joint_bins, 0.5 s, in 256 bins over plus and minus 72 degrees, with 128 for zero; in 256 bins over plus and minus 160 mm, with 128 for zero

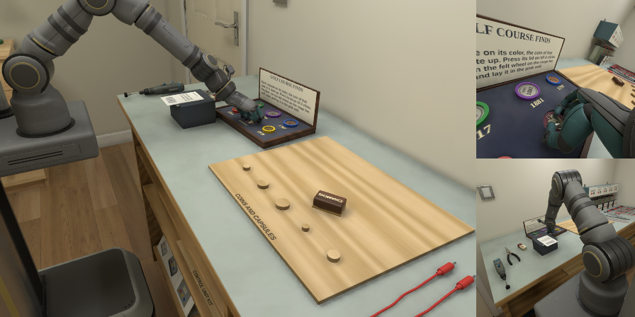R joints 11 42 -6 91 114 -14 -57, 619 -179 15, 39 17 -90, 39 -92 0, 8, tips 15 24 91, 15 53 92, 5 37 56. Torso joints 527. Base. Camera 144 -1049 456, 38 78 -50, 90 -44 0

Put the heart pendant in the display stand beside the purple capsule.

128 128 128 128 128 128 128 43 128 125 129 128 131 128 128 128 128 128 128 128 128
